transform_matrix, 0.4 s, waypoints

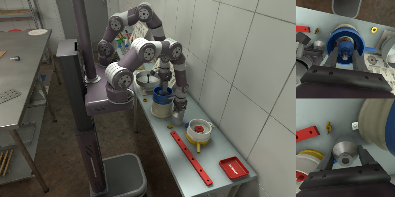R 445 -88 866, -1 0 -100, 0 100 0, 73. L 384 49 1007, 0 0 -100, 1 100 0, 45. Base. Camera -42 -945 1688, 25 77 -58, 95 -30 1
right matrix: -1.000 0.002 -0.007 0.445 0.002 1.000 -0.004 -0.088 0.007 -0.004 -1.000 0.866; gripper: 0.073
left matrix: -1.000 0.006 -0.004 0.384 0.006 1.000 0.001 0.049 0.004 0.001 -1.000 1.007; gripper: 0.045
base: 0.000 0.000 0.000

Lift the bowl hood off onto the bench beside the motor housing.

right matrix: -1.000 0.000 -0.003 0.445 0.000 1.000 0.002 -0.088 0.003 0.002 -1.000 0.863; gripper: 0.063
left matrix: -1.000 -0.002 0.003 0.383 -0.002 1.000 -0.004 0.049 -0.003 -0.004 -1.000 1.002; gripper: 0.046
